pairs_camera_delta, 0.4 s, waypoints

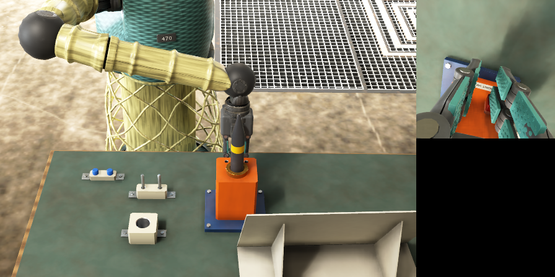R 72 61 1702, -1 89 46, 100 1 0, 24. Base. Camera 1201, 0 -78 -62

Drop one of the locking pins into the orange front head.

position x=-22 y=-20 z=+8 rotation rx=-0.7 ry=+0.9 rz=+0.7 grip=+1 | base forward=+0 left=+0 turn_left=+0.0
